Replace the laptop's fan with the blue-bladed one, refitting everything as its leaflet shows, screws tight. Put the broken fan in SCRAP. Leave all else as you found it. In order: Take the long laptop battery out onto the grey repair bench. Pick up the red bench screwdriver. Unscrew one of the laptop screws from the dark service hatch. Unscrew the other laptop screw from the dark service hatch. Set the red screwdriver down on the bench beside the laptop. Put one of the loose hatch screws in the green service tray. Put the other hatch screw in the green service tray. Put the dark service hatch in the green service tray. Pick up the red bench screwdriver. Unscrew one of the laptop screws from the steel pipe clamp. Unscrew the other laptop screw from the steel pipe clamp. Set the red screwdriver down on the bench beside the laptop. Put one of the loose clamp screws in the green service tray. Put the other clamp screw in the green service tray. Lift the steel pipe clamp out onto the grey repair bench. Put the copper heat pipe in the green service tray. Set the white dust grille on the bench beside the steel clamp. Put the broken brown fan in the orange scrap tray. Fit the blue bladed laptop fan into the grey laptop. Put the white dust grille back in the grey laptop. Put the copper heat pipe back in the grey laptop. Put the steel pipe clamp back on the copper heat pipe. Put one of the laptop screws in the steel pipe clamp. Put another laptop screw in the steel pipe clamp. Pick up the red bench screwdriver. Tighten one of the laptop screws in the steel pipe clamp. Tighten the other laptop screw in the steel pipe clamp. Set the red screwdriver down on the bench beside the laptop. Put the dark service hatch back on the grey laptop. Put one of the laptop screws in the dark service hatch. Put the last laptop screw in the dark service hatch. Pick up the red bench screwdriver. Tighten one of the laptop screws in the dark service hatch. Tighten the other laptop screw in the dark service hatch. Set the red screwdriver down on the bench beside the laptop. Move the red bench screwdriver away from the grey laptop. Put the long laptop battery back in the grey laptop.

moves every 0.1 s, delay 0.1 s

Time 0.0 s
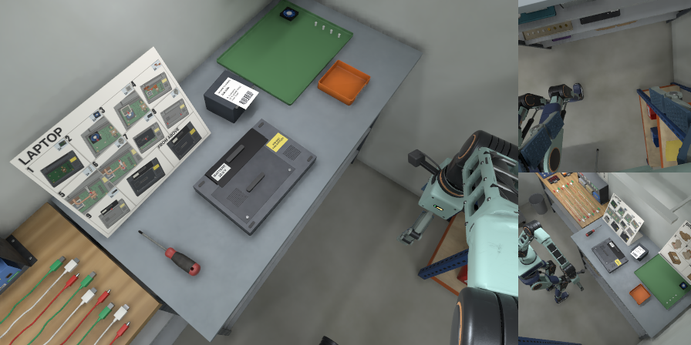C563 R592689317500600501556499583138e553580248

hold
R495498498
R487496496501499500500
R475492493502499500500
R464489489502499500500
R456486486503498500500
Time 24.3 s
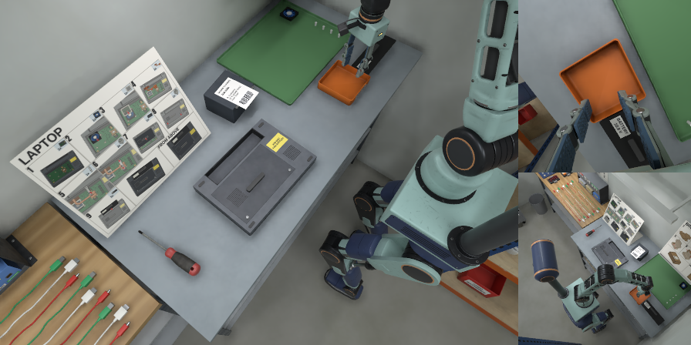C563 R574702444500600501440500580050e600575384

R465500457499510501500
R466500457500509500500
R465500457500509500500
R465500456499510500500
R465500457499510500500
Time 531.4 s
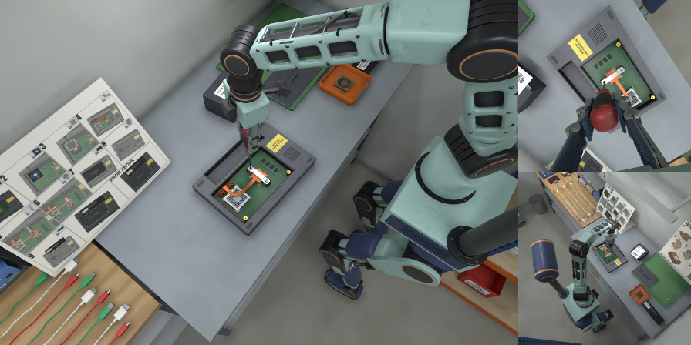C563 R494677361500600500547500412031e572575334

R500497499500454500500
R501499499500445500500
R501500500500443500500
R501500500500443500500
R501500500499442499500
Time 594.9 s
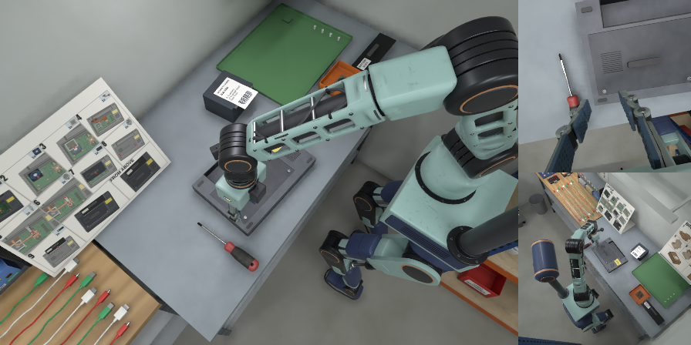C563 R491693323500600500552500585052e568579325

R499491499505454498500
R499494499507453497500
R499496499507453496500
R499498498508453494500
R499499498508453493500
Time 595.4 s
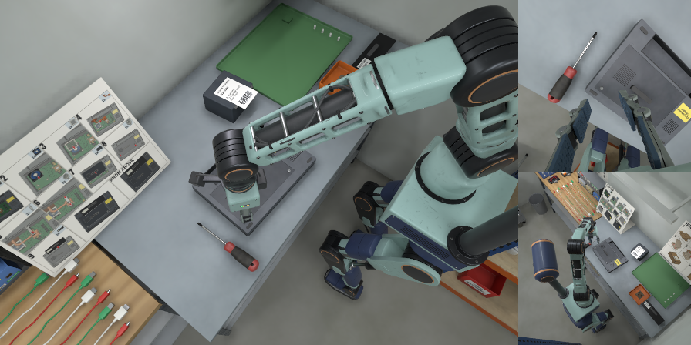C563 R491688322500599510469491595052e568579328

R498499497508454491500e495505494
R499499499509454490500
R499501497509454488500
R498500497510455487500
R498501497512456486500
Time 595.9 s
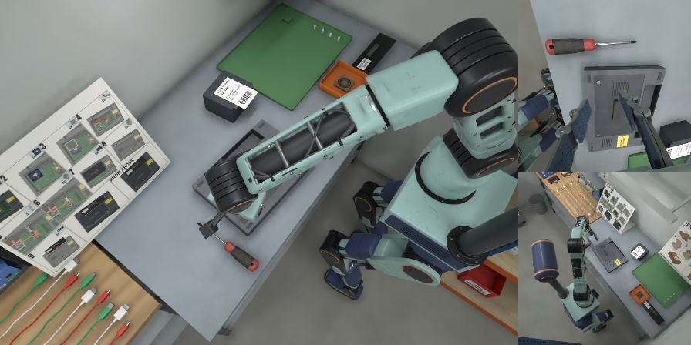C563 R490687321501596527406492534052e565581325

R498501496514456486500
R498502496516457486500
R497502495519459487500
R497503494523461491500
R495505491527462498500
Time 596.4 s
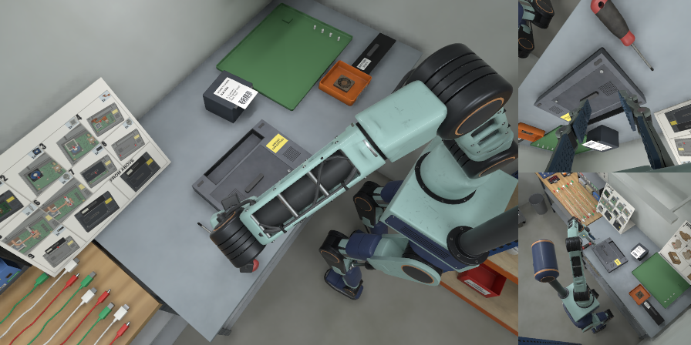C563 R489688319494585552412520457052e561586319

R495509487529466509500
R496515481528471521500e517516446
R499522475521478531500e515529437
R504529470511484538500e510547433
R506531470503489539500
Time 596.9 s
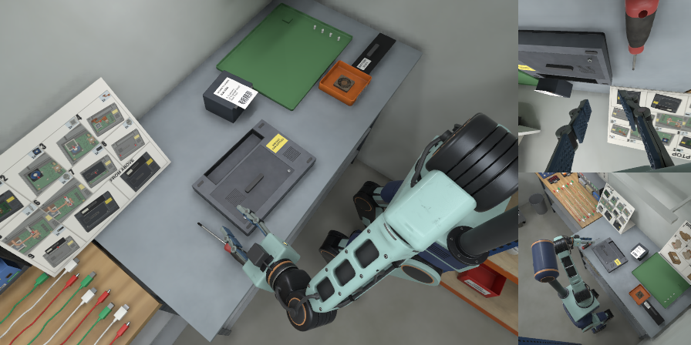C563 R487695311444544570439535429052e568594295

R506527474497492533500
R505521481495495524500
R503512490496497514500
R502506496498499506500
R501502499
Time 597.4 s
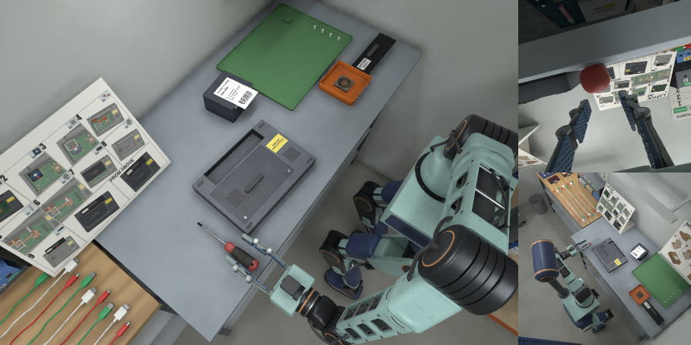C563 R490707299421508561439501421052e570619272

R500500500500500500500
R500500500
hold
R500503500
R500509500
R500516500
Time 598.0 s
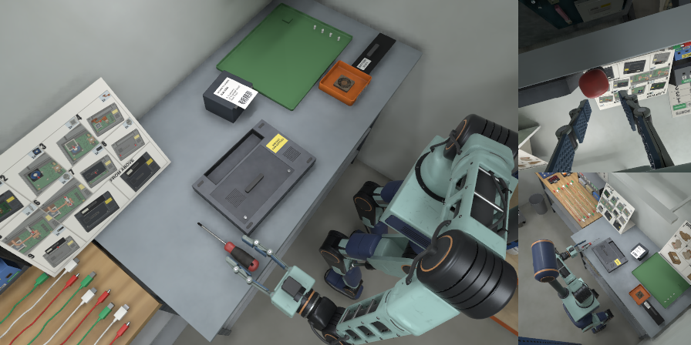C563 R490709299421507561439500421052e570621271

R500520500
R500519500
R500516500
R500512500
R500507500
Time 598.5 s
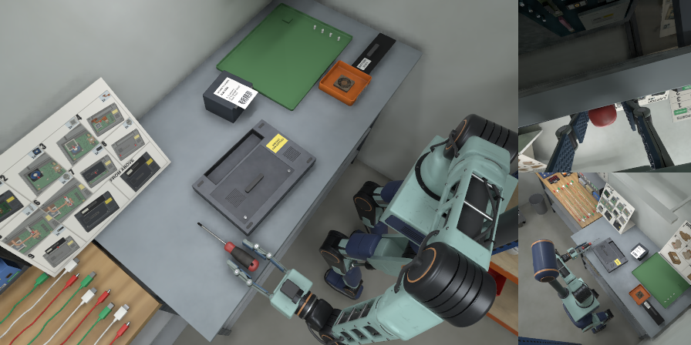C563 R490718299421507561439500421052e569629269

hold
hold
R500499500500500500460
R500499500500500500460
R500500500500500500460
R500500500500500500460
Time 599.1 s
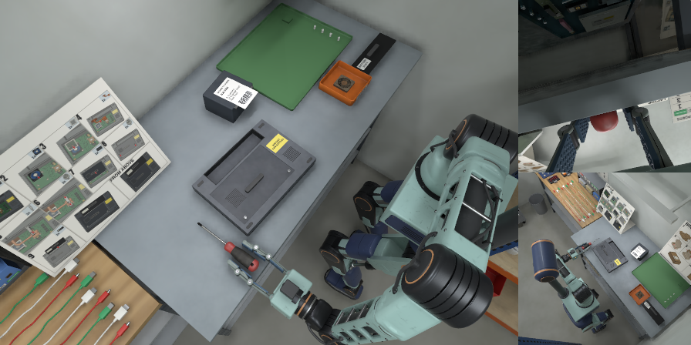C563 R490719299421507561439500421043e568631269

R500500500500500500490
R500500500500500500490
R500500500500500500490
hold
hold
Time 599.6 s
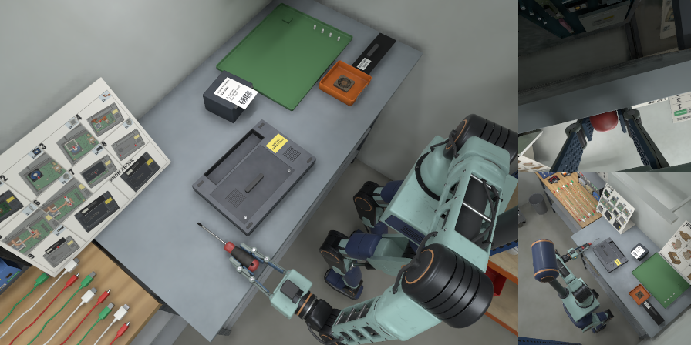C563 R490719299421507561439500421031e568631269

hold
R500491501
R499480502499502499500
R498467506497507497500
R497458511495514495500
R496456521491525491500
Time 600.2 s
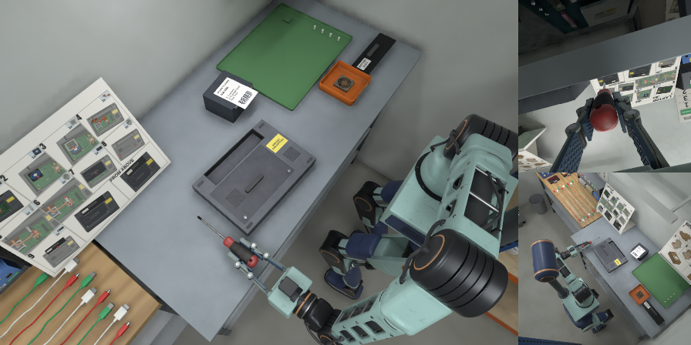C563 R489709300426511566434500425031e569622272

R496459530487534486500
R501464536485535476500
R508467539485529468500
R517467540483517462500
R522469538480506459500
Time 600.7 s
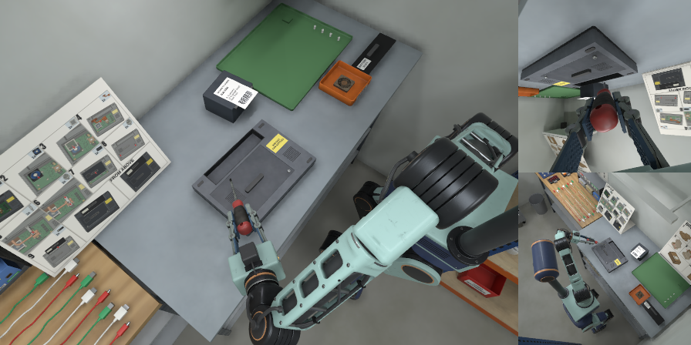C563 R491688317482550585408523467031e559600296

R526469537477497461500
R528471537474491465500
R530472538471488474500
R531474538469489484500
R532479539470497497500
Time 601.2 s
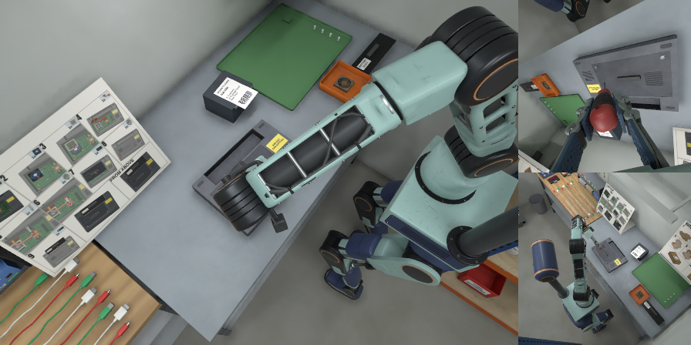C563 R505672338515585551438548438031e567579329

R531485539471507507500
R528493536475518513500
R523501530480526514500
R516508520486523510500
R509510511492514505500
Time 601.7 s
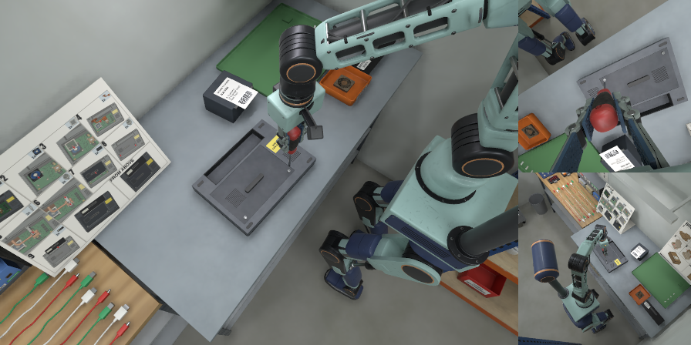C563 R520668356502600505418505443031e598565344

R503507505497506501500
R501502501
hold
hold
hold
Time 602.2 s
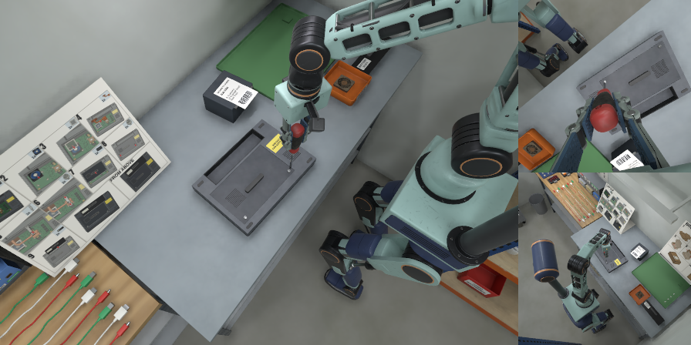C563 R521670358500600500414500450031e601564345

R499502500
R498504500
R499505500
R500504500
R500505500
R500505500
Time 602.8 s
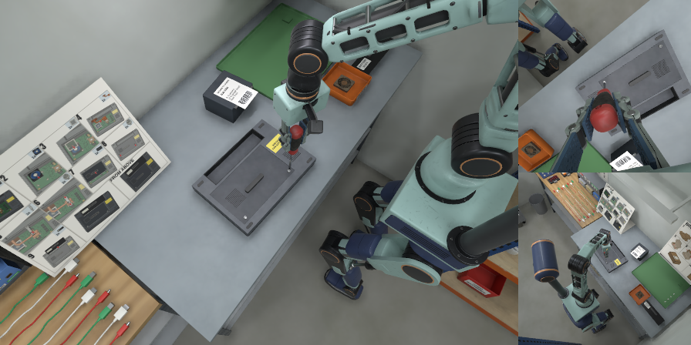C563 R521672358500600500414500450031e599565345

R500505500
R500505500
R500505500
R500505500
R500500500
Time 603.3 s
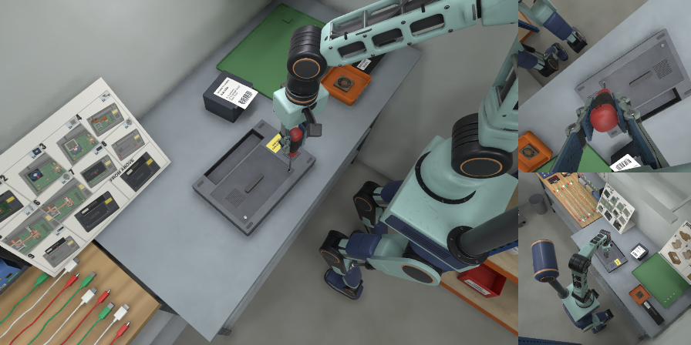C563 R521675358500600500414500450031e598565346

hold
hold
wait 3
R500501500
R500503500500504500500
R500503500500524500500
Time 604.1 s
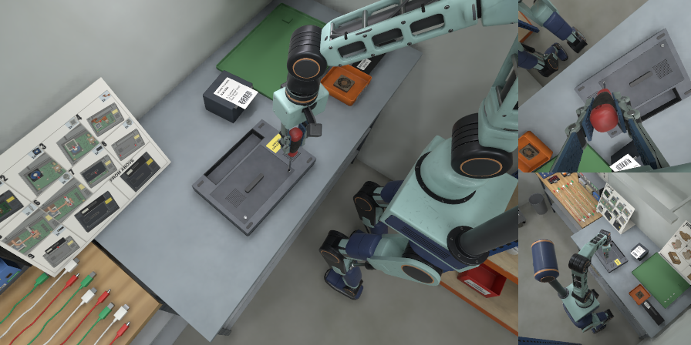C563 R521675358500600500414500450031e598565346

R501503500500546500500
R501503500500556501500
R501503500500557501500
R500502500500558500500
R500502500500559500500
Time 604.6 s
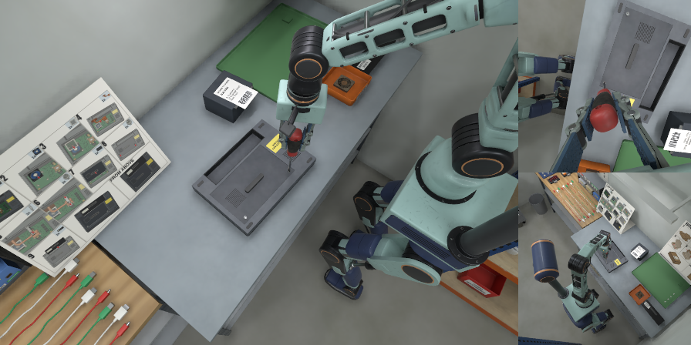C563 R521675358500600500403499524031e599565345

R500502500500558500500
R501502500500558501500
R500502500500558500500
R500502499500558500500
R500502499500558500500
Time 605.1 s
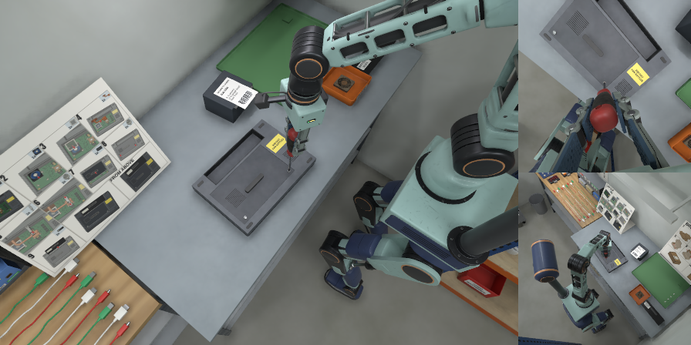C563 R522675358500600500477500597031e599565345

R500502499500558501500
R500502499500559500500
R499502500500558500500
R499502500500558500500
R500502500500558501500
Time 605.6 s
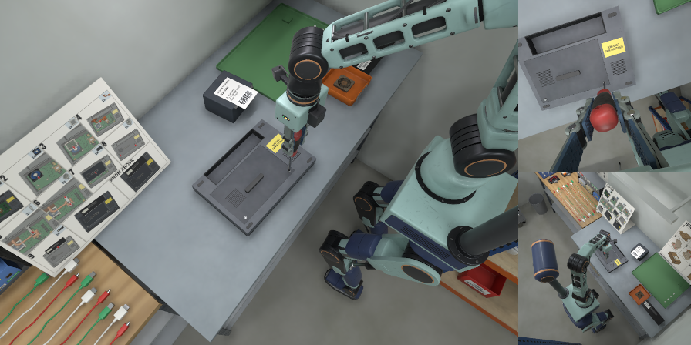C563 R521675357500600500575500566031e598565344

R500502499500559501500
R499502500500557500500
R499502500500558500500
R499502500500558500500
R500502500500558500500
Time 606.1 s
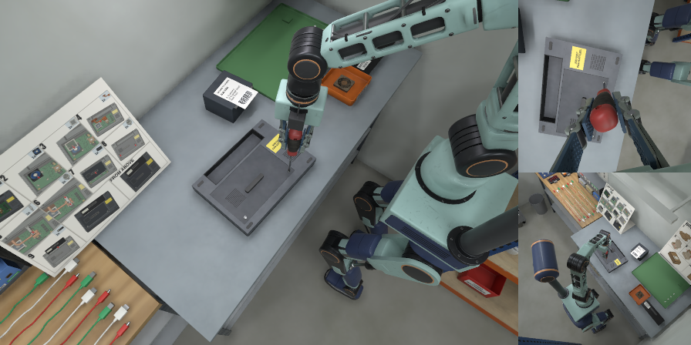C563 R521675357500600500594500465031e598565344

R499502500500555500500
R500502500500534500500
R500502500500512500500
hold
R500502500500501500500
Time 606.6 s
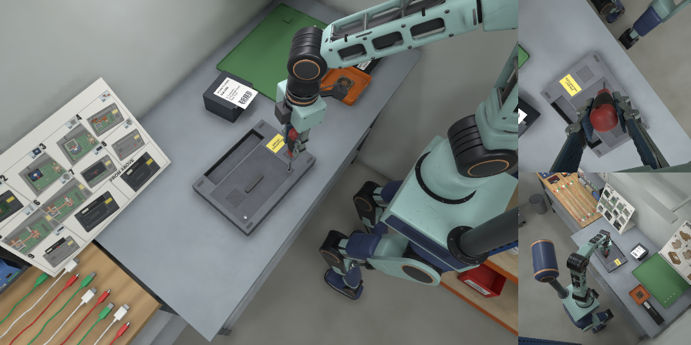C563 R521675357500600500546500411031e598565343

hold
hold
R500498500
R500495500500496500500
R500495500500476500500
